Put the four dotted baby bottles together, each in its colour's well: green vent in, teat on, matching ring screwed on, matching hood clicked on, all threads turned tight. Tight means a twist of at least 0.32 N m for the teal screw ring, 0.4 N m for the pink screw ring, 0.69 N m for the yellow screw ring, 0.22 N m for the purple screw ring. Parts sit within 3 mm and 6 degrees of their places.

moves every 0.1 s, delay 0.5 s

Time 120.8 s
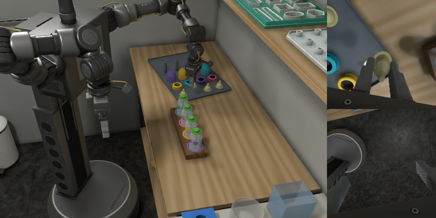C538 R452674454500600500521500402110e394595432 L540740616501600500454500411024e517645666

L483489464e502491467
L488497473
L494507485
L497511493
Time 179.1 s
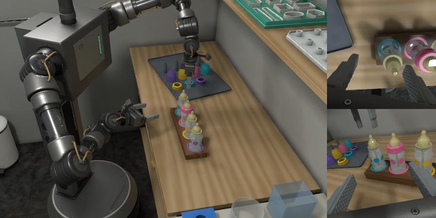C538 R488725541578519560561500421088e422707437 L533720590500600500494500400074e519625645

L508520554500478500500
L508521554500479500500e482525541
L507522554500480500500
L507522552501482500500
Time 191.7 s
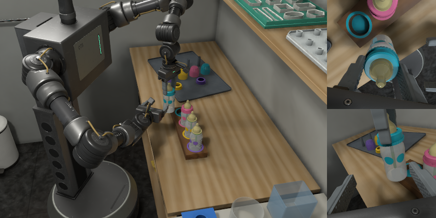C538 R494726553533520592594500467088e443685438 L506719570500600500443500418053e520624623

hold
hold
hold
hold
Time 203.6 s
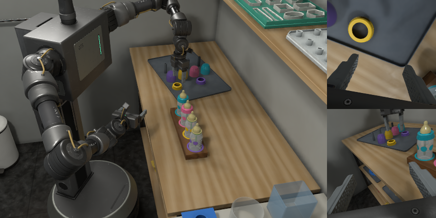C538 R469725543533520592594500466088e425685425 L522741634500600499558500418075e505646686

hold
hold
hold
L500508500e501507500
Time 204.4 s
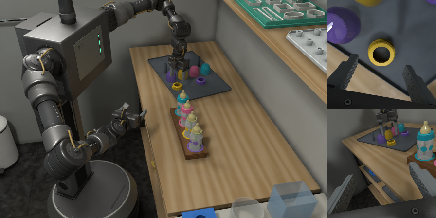C538 R469725543533520592594500466088e425685426 L521750648500600500575500433075e497651695

L499516500
L500508500500500499500
hold
hold
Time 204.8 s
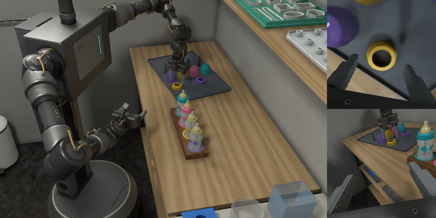C538 R469725543533520592594500466088e425685425 L521755648500600500575500433075e498655694

L499500500500500500469
hold
L500500500
hold
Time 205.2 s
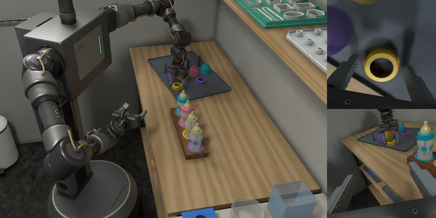C538 R469725543533520592594500466088e425685426 L521762648500600500575500433075e499658693

hold
hold
L500489500
L500476500
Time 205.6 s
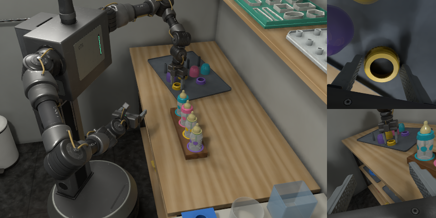C538 R469725543533520592594500466088e425685426 L521763648500600500575500433056e499658693

L500461499500497500500
L499453496500494500500
L501450487500490500500
L502453477501486501500e510477489
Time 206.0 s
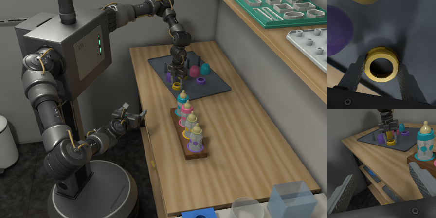C538 R469725543533520592594500466088e425685426 L521762648500600500575500433053e499658693

L503461464501483501500e521475473
L503467454501480501500e527471462
L503474448500479500500e528474455
L504476445500478500500e527475451
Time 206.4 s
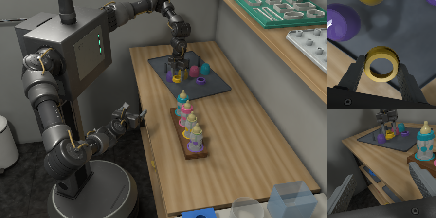C538 R469725543533520592594500466088e425685426 L521747647501600499578499437053e497653696

L503480445499477500500e522473450
L504481443499476500500e520475447
L504483444500476500500e517481447
L504484443500475500500e515486447
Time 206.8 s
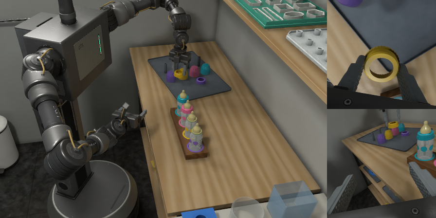C538 R469725543533520592594500466088e425685426 L523730629500600500592500462053e507640683

L504485444499475500500e511489448
L504486443499475500500e508489448
L503486443499476500500e503484445
L503487443500476500500e500485444
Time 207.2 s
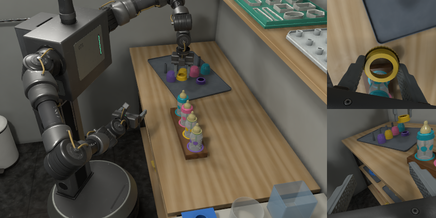C538 R469725543533520592594500466088e425685426 L525724610500600500599500489053e514633668

L504487443500476500500e498490445
L504489442500477500500e497497446
L505490442500478500500e494499446
L504492443499479500500e489495445
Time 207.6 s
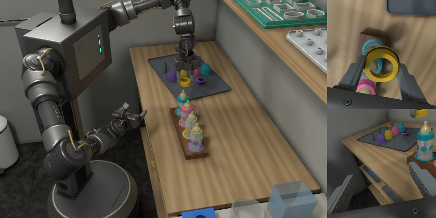C538 R469725543533520592594500466088e425685426 L528718587500600500597500523053e520628646

L504495444499480499500e486497444
L503499448500483499500e485502447
L502509459500486499500e489511458
L502517472500489500500
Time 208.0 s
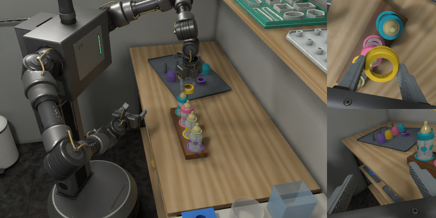C538 R469725543533520592594500466088e425685426 L530713564500600501585500553053e520623624

L502521486499493500500
L501519496
L500512500
hold
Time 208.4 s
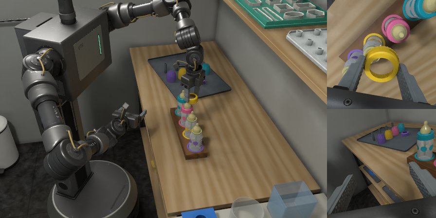C538 R469725543533520592594500466088e425685426 L532712541500600501567500574053e515624597

hold
hold
hold
L501510501
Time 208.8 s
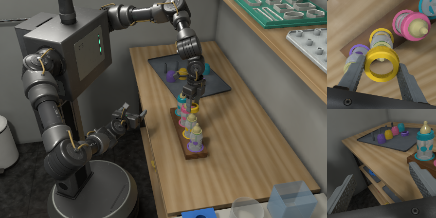C538 R469725543533520592594500466088e425685426 L533719537500600500562500578053e515629593

L500521500
L500527500
L500525500
L500521500
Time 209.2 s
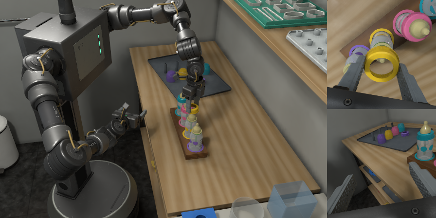C538 R469725543533520592594500466088e425685426 L533720537500600500562500578053e515630593

L499518500
L500514500
L500513501
L500508500
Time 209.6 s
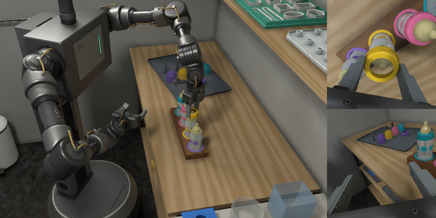C538 R469725543533520592594500466088e425685426 L533727537500600500562500578053e516635592

L500505500
hold
hold
R512501493500503500500 L500505500500522500500e498494498
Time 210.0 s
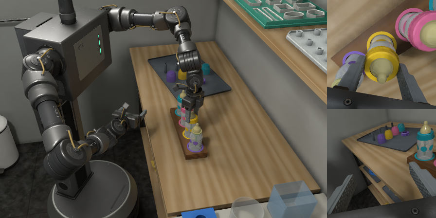C538 R469725543533520592594500466088e425685426 L533735537500600500562500578053e517641592

R523501486500507500500 L500505500500545500500e496490495
R536501477500512501500 L500505500500559500500e495487495
R542501470501517501500 L501505501500560500500e497492497
R545500465501520500500 L501505501500561500500e497495496
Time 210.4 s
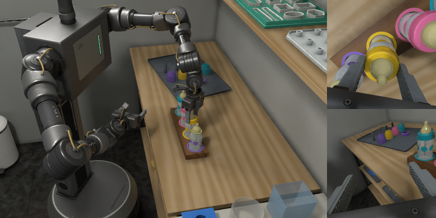C538 R469725543533520592594499466088e425685426 L533735537500600500562500578053e517641591

R543501462500520500500 L501505501500560500500e499500498
R540501462500519500500 L500505500500560500500e500503499
R536501463500517500500 L501505500500560500500e501504500
R527501470500513500500 L501505501500561500500e501503500
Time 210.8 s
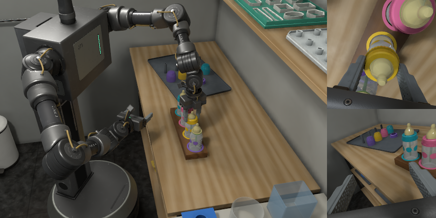C538 R481725536546520586588500453088e423684425 L533735537500600500598500522053e515636590

R518500478500508500500 L501505501500560500500e501504500
R509501489500504500500 L501505501500561500500e500502499
R504500496500502500500 L501505500500561500500e499502497
L501505500500560500500e500504498
